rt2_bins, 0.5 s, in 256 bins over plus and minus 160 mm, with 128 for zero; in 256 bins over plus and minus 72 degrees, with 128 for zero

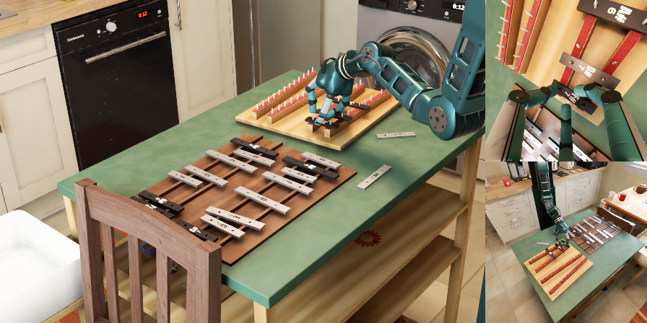R 572 58 69, 37 14 -92, -86 -34 -39, 31, tips 0 -24 152, 21 12 152, -21 12 152. Base. Camera -758 879 802, 80 -36 -48, -43 -90 -5

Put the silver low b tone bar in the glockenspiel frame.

0 125 141 174 140 90 134 203 128 128 128 128 128 128 128 128 128 128 128 128
